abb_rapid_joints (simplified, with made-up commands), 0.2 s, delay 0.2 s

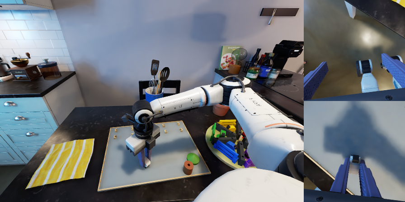R joints 88 59 -100 118 -96 80 56, 394 -253 36, 0 0 -100, 6 -100 0, 21. L joints 104 49 -88 115 104 -98 67, 396 194 200, 0 0 -100, 0 -100 0, 128. Torso joints 304. Base. Head -42 31. Camera 137 -60 526, 64 -57 -51, -67 -74 0
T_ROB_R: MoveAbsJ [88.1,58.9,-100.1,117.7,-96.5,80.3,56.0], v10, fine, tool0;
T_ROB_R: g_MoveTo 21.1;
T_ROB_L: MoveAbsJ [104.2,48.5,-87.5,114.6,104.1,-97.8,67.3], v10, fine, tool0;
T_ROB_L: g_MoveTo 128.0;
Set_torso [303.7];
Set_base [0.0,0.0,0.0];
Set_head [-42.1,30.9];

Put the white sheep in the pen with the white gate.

T_ROB_R: MoveAbsJ [92.3,66.6,-96.8,122.8,-91.9,85.6,56.6], v200, fine, tool0;
T_ROB_R: g_MoveTo 0.1;
T_ROB_L: MoveAbsJ [104.2,48.5,-87.5,114.6,104.2,-97.9,67.3], v10, fine, tool0;
